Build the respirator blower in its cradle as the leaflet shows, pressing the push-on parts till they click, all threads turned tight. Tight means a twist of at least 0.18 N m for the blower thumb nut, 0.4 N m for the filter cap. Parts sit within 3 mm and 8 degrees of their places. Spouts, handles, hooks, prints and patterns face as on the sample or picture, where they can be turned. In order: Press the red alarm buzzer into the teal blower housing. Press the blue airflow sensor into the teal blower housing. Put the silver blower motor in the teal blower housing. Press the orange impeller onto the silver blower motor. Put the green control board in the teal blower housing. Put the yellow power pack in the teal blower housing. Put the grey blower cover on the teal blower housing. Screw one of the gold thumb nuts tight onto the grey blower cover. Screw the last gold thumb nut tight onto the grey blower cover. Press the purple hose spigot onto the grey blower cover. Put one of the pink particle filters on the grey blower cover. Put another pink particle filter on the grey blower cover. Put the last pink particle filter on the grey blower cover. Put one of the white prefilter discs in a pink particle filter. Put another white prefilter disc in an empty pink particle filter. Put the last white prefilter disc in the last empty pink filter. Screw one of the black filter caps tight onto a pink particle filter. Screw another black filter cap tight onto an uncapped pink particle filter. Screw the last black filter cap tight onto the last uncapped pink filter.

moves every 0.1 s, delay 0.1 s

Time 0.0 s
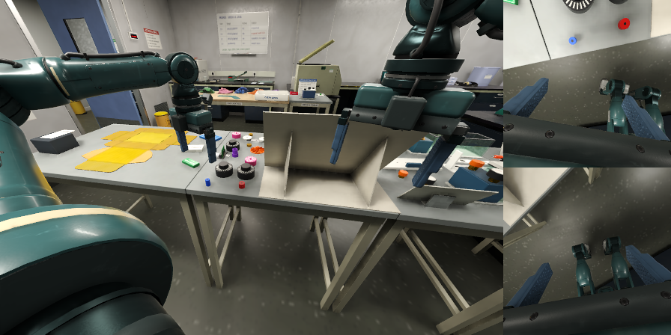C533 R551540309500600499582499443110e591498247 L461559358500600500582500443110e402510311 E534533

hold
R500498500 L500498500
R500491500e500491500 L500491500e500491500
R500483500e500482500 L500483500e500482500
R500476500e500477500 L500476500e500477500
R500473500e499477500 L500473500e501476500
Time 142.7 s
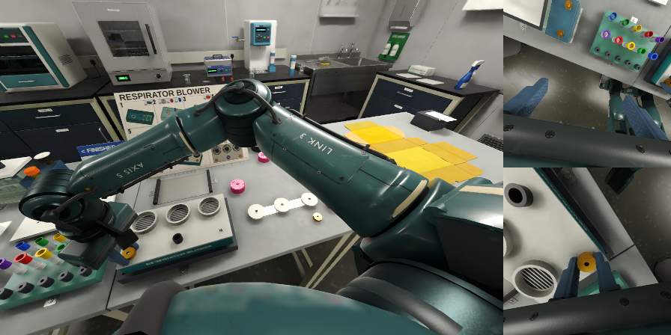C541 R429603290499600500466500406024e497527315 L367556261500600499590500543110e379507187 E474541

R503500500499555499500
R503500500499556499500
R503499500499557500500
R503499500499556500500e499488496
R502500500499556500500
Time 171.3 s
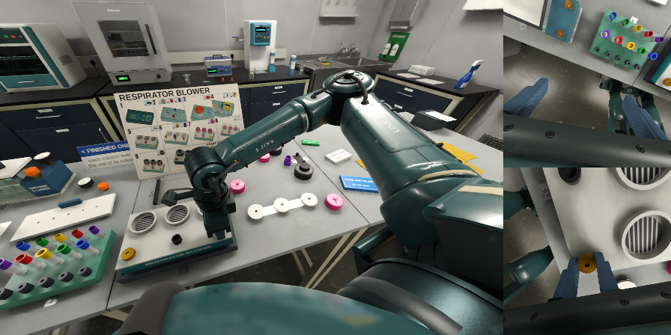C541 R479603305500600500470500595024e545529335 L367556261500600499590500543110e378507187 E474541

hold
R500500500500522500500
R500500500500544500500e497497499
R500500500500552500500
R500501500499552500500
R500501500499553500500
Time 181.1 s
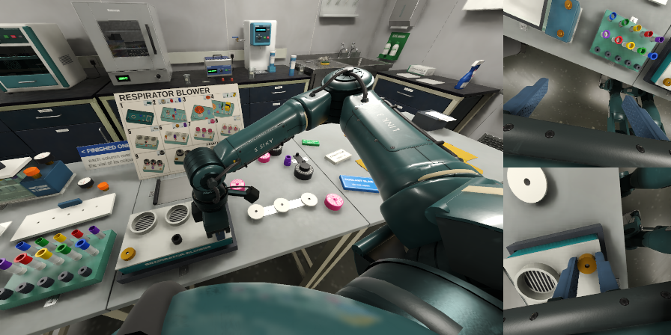C541 R479604304500600500520500402025e545528335 L367556261500600499590500543110e378507187 E474541

R500500500500553500500
R500500500500553500500e500498500
R500500501500553500500
R500500501500553501500
R500500500500553501500e500497499
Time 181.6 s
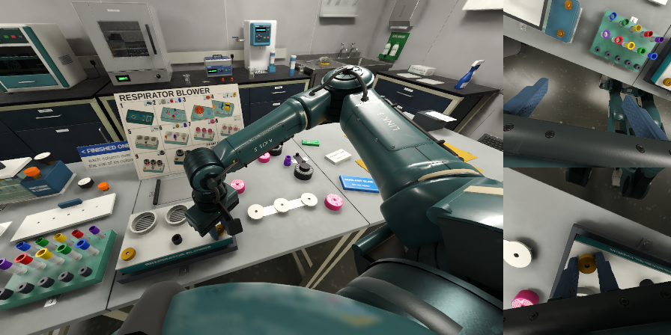C541 R479604304500600500430500429025e544527335 L367556261500600499590500543110e378507187 E474541

R500500500500553500500
R500500500500553500500
R500500500500553501500
R500500500500553501500e501497500
R500500500500553501500
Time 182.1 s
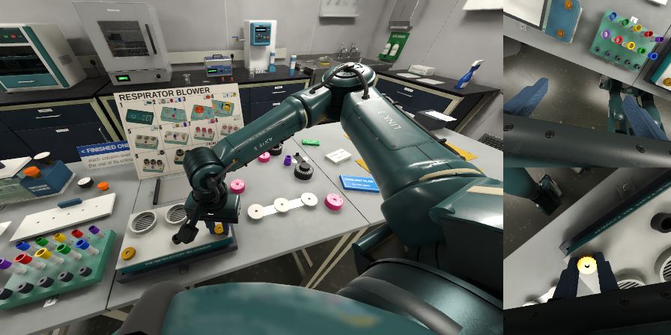C541 R480603305501600500402500519025e544526335 L367556261500600499590500543110e378507187 E474541

R500500500500550501500
R500500500500531501500
R500500500500512501500
hold
hold
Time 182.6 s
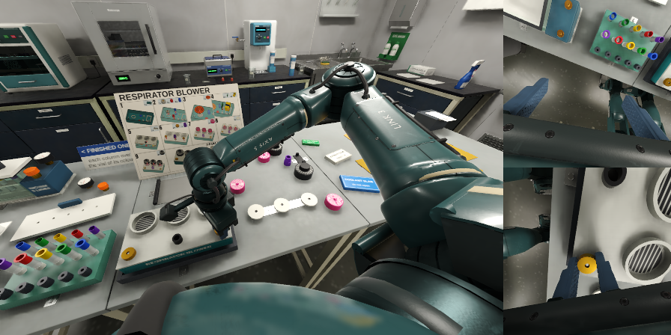C541 R480604305500600500435500576025e544525335 L367556261500600499590500543110e378507187 E474541

R500500500500499500510
R500500500500499500508
hold
hold
R500500500500498500500
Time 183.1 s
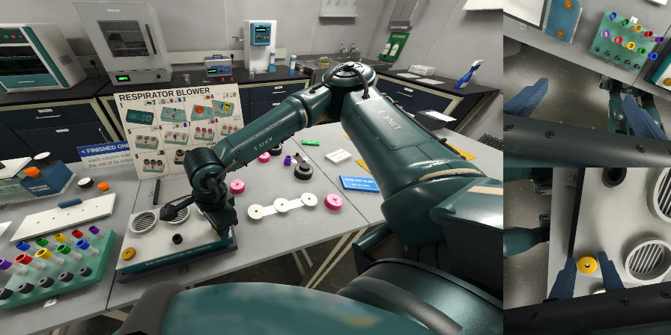C541 R480604305500600500435500576033e544526335 L367556261500600499590500543110e378507187 E474541

R500500500500484500500
R500500500500468500500e501497500
R500500500500461500500
R500500500500460500500
R500501500500459500500
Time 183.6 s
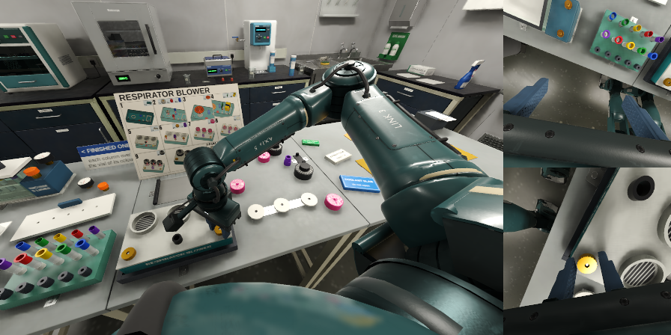C541 R480604305500600500408500539033e544525335 L367556261500600499590500543110e378507187 E474541

R500500500500462500500
R500500500501477500500
R499500500500492501500
R500500500500498500500
R500500500500500500483
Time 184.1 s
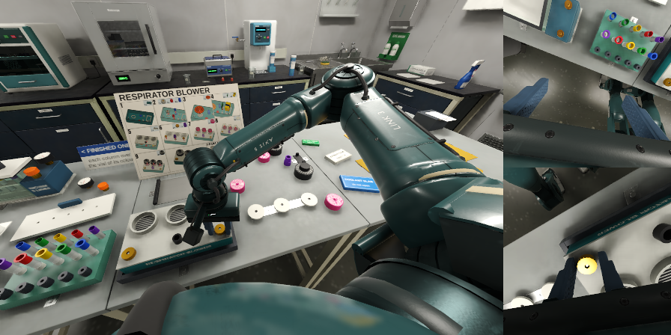C541 R479604304500600500400500496033e544526335 L367556261500600499590500543110e378507187 E474541

hold
hold
hold
hold
hold
